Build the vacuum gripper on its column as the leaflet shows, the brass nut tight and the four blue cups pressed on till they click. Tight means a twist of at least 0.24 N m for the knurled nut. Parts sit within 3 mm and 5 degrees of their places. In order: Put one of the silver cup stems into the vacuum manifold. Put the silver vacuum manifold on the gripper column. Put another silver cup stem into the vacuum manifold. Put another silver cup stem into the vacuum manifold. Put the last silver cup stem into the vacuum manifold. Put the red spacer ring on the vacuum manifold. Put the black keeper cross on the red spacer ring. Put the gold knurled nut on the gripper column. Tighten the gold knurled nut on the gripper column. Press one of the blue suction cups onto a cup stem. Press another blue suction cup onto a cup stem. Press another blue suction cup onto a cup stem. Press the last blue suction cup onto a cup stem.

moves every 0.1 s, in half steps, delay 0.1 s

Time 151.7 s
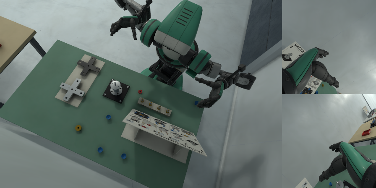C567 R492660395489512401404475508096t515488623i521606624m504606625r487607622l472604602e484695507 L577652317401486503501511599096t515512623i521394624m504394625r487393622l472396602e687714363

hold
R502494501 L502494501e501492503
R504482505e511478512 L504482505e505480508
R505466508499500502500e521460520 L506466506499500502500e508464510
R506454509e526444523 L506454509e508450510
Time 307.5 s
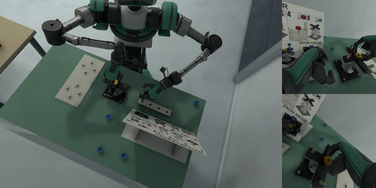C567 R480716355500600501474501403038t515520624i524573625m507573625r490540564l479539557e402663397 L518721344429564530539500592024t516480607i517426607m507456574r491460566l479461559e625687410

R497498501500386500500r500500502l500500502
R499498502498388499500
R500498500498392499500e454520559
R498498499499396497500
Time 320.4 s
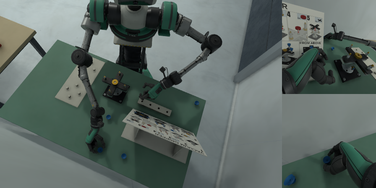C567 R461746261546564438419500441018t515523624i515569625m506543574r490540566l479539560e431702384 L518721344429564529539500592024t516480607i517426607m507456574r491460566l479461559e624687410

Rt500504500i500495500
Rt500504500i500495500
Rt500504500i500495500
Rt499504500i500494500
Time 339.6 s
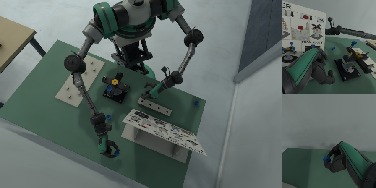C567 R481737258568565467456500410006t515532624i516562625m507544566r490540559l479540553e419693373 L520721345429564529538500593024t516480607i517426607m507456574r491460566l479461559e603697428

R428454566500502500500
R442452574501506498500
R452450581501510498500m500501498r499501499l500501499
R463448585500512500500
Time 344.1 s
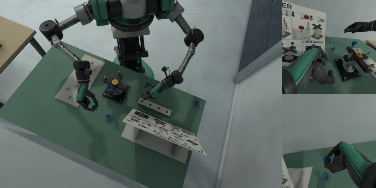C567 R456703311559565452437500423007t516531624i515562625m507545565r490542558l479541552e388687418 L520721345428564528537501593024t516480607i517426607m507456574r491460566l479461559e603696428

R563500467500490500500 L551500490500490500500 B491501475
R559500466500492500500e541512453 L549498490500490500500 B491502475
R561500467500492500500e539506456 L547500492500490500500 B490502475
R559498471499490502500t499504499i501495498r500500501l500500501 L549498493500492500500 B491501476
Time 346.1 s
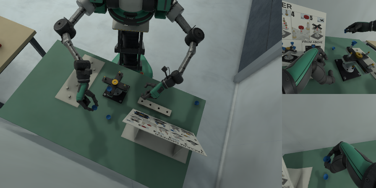C567 R456703311558565451436500423007t515531624i515562625m507545565r490542559l478541553e403691427 L521721345428564528537501593024t516480607i517426607m507456574r491460566l479461559e603695429

R500500500500498500500
R500500500
hold
hold
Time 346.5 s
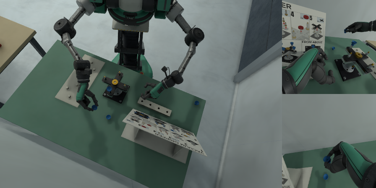C567 R456704311559565452437500423007t515531624i515562625m507545565r490542559l478541553e403691427 L520721345428564529537501593024t516480607i517426607m507456574r491460566l479461559e603695428

hold
hold
R508494505500504500500
R517488515498508499500
R515486536498514499500
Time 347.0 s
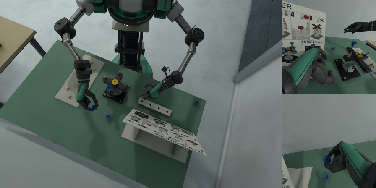C567 R457703312558565451435500424007t515531624i515562625m507545565r490542559l478541553e403691427 L520721345428564529537501593024t516480607i517426607m507456574r491460566l479461559e603695428

R509490557498516499500
R506490581498516499500t501504500i501495499
R502492598498514499500t501505499i501493498r500500499e457504539
R500494606500514500500t501507499i501492498m500500499l500501499e455500542
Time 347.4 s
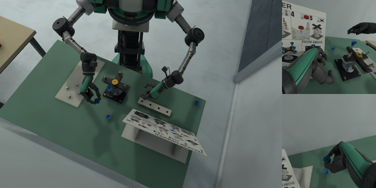C567 R459701325553563444427499431007t516531624i515562625m507545565r490542559l478541553e396693433 L520721345428564529538501593024t516480607i517426607m507456574r491460566l479461559e603695428

R500496606500512500500t501508498i501491498m500500498r500501498l500501498e457498542
R500498606500510500500t501510497i502490497e462498542
R501498607500512500500t501511497i502489497e466498540
R503498608501514498500r500500499e474498533
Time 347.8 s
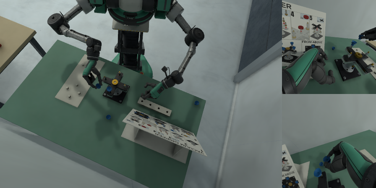C567 R458700347548563438422499438006t516532624i516561625m507545563r490543557l478542551e388692442 L520721345428564529538501593024t516480607i517426607m507456574r491460566l479461559e603695429

R505504602501516498500e483502523
R511508577498518499500e499506502
R514516549500520500500
R521522515500516500500
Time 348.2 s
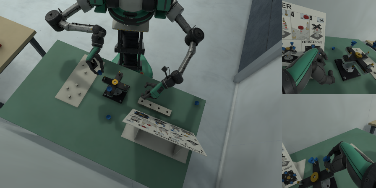C567 R459701365541561432414499448006t516532624i516561625m507545563r490543556l478542551e387694443 L520721345428564529537501593024t516480607i517426607m507456574r491460566l479461559e603695428

R521524492500510500500
R514516490
R505506496
hold
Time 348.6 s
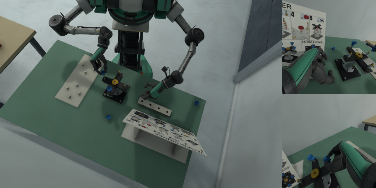C567 R463704365536561430411499454006t516532624i516561625m507545563r490543556l478542551e391696439 L520721345428564529537501593024t516480607i517426607m507456574r491460566l479461559e603695428

hold
hold
hold
hold
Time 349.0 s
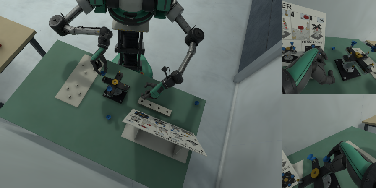C567 R463704365536561430411499454007t516531624i516562625m507545563r490543556l478542551e391696439 L520721345428564529537501593024t516480607i517426607m507456574r491460566l479461559e603695428

hold
hold
R499500502
R497500501
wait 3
R502500501498500499500
R503502499495500497500
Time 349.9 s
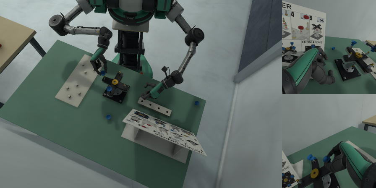C567 R462704365536561430411499454008t516531624i516562625m507545563r490543556l478542551e391696440 L520721345428564529537501593024t516480607i517426607m507456574r491460566l479461559e603695428

R504504498492500495500
R502504497490500494500
R502504497489500495500
R504506498489500495500
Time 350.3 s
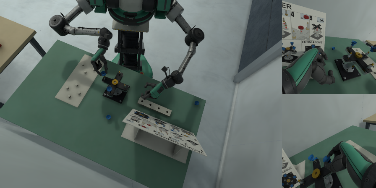C567 R463705364539556426411500454008t516531624i516562625m507545563r490543556l478542551e390698441 L520721345428564529537501593024t516480607i517426607m507456574r491460566l479461559e603695428

R504506498489500495500
R501508498493500496500
R501508498497500498500
R500508500
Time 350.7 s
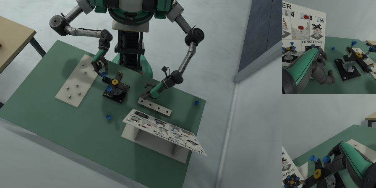C567 R464706363540550423411500454008t516531624i516562625m507545563r490543556l478542551e390699442 L520721345428564529537501593024t516480607i517426607m507456574r491460566l479461559e603695428

R500510500
R500512500
R500508500
hold
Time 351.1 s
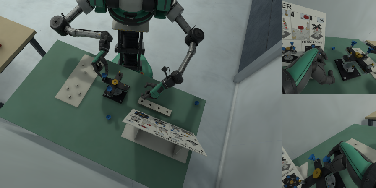C567 R464708363540549423411500454008t516531624i516562625m507545563r490543556l478542551e390700443 L520721345428564529537501593024t516480607i517426607m507456574r491460566l479461559e603695428

R500502500
hold
hold
R500506500t502518494i502483493
R500512500t503520493i503481492
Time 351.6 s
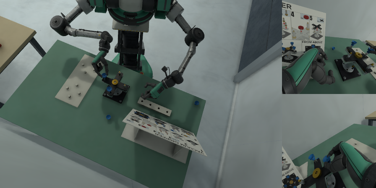C567 R464709363540549423411499454007t516531624i516562625m507545563r490543556l478542551e390700443 L520721345428564528537501593024t516480607i517426607m507456574r491460566l479461559e603695428

R500518500t502520493
R500518500m500501499
R500518500
Rt499519493
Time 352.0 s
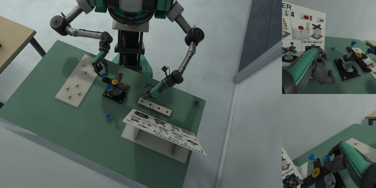C567 R464709363540548422411499454007t519531624i517562625m507545563r490543556l478542551e390701443 L520720345428564528537501593024t516480607i517426607m507456574r491460566l479461559e603695428

hold
R501516498
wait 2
R501506498503500499500t499510497i501490497
R501510498t500500501i500499500
R501512498t500499500i500501500
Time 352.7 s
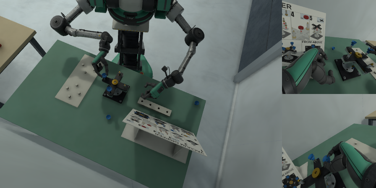C567 R463709363540548422411499454009t519530624i517562625m507546562r490543556l478542551e390701443 L520721345428564528537501593024t516480607i517426607m507456574r491460566l479461559e603695428

Rt500499500i500502500
Rt500499499i500502500
Rt499499500i500501500
R501502498502500501500t497492500i499508500m500499504r500498503l501498502
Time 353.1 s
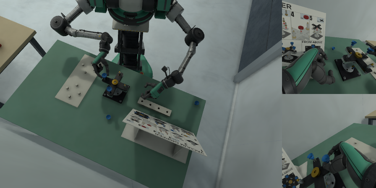C567 R464711363540549423411500454014t520526624i517565625m507546562r490543556l478542551e390702443 L520721345428564529537501593024t516480607i517426607m507456574r491460566l479461559e603695428

Rt495488500i498513500m500499506r500497504l501498503
R499498502t496491499i498509500m499500506r500498506l500498505
Rt498497500m499500506l500499504
R499498502m500499505
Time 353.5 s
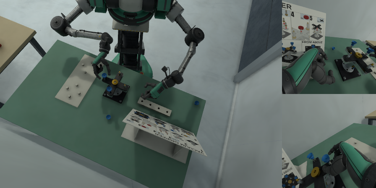C567 R464711363540549423411500454029t515516624i515576625m506545570r490540562l478539556e390701443 L520720345428564528537501593024t516480607i517426607m507456574r491460566l479461559e603695428

R495482508500498500500m500499504r500500502l501500502
R489460517502494501500r500500502
R486450496503484502500m500500501r500500502l500500502
R488452459504476505500m500500501r500500502
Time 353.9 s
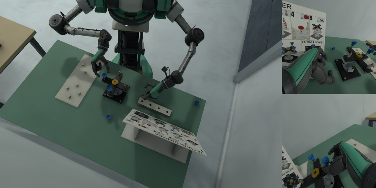C567 R462705364543551426414499449028t515517625i515576625m506544573r490540564l479539558e387698445 L520720345428564529537501593024t516480607i517426607m507456574r491460566l479461559e603695428

R492466419504478505500e496472491
R497482395505482503500e515484472
R502494383505484503500e530494460
R504498384503486502500e536498457
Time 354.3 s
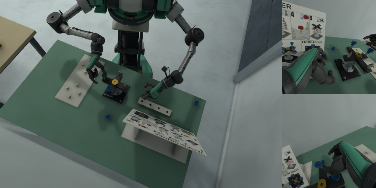C567 R462700345552555434422499438028t515517625i515576625m506544574r490540566l478539559e389694441 L520720345428564528537501593024t516480607i517426607m507456574r491460566l479461559e603695428

R504502384502486504500e541496453
R504502384502484504500e545494450
R502506383502484504500e552492450
R501514385503484502500e558490449
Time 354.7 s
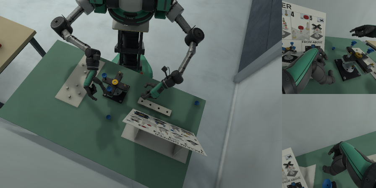C567 R463701321557558442429499429028t515517625i515576625m506544574r490540566l478539559e399693431 L520721345428564529537501593024t516480607i517426607m507456574r491460566l479461559e603695428

R499534396503480502500e558492456
R496562412504476505500e554500463
R489582453503476507500e530512486
R485600498504478505500e500526507
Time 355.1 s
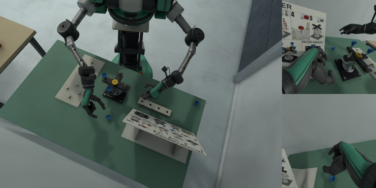C567 R462712304564561454442499419028t515517625i515576625m506544574r490540566l478539559e409693424 L521721345428564529537501593024t516480607i517426607m507456574r491460566l479461559e603695428

R483606527502482504500e478534524
R486608538502484504500
R495596535502486504500
R507580523505484503500
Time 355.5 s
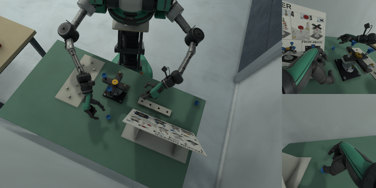C567 R460734311568564463452500412028t515517625i515576625m506544574r490540566l478539559e405700429 L520721345428564529537501593024t516480607i517426607m507456574r491460566l479461559e603695428

R519560507503486502500
R527540495502490501500
R521522492502494501500
hold
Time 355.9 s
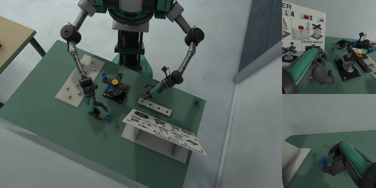C567 R464743311570565470459501409028t515517625i515576625m506544574r490540566l478539559e409702427 L520721345428564528537501593024t516480607i517426607m507456574r491460566l479461559e603695428

hold
hold
hold
hold
R510502495
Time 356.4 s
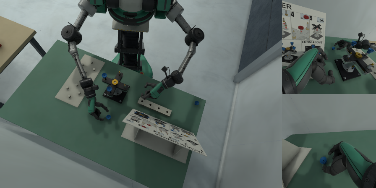C567 R464743311570565470459501409028t515517625i515576625m506544574r490540566l478539559e409702427 L520721345428564528537501593024t516480607i517426607m507456574r491460566l479461559e603695428

R520504491497500501500
R522508490
R516512493t500503500i500498500
R509512496t500506500i500495500
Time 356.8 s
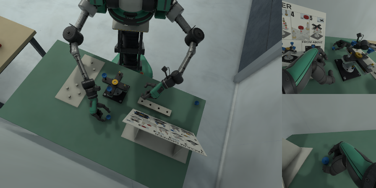C567 R468745310569565469460500409028t515517625i515576625m506544574r490540566l478539559e413703425 L520721345428564529537501593024t516480607i517426607m507456574r491460566l479461559e603695428

R507512497
Rt500505500i500496500
Rt500505500i500496500
Rt500505500i500496500
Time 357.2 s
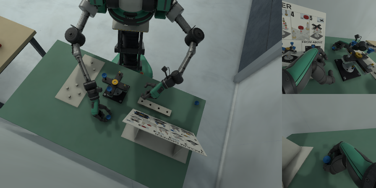C567 R469747309569565469459500409019t515524625i515571625m506544574r490540566l478539559e414704425 L520721345428564529537501593024t516480607i517426607m507456574r491460566l479461559e603695428

Rt500505500i500496500
Rt500505500i500496500
Rt500505500i500496500
Rt500505500i500495500
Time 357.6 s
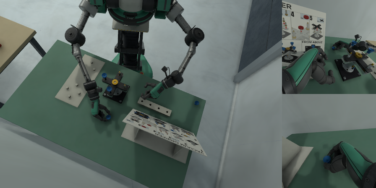C567 R469747309569565469459500409010t516530625i515567625m506544574r490540566l478539559e414704425 L520721345428564529537501593024t516480607i517426607m507456574r491460566l479461559e603695428

Ri500498500
Rt500505498i500496499
Rt500509496i501491497m500500497r500500497l501501498
R500498500t501512496i502487496
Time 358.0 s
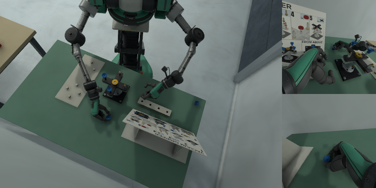C567 R469747309569565469459500409007t516532625i515565626m506544574r490540566l478539559e414704425 L520721345428564529537501593024t516480607i517426607m507456574r491460566l479461559e603695428

R500482500500504500500m500500497r500500497l501501497
R501464503500508500500m500500497r500500497
R501444503500510500500m500500497l500500498e482484503
R503430507498514499500t501511497m500500497r500500497l500500498e480480502
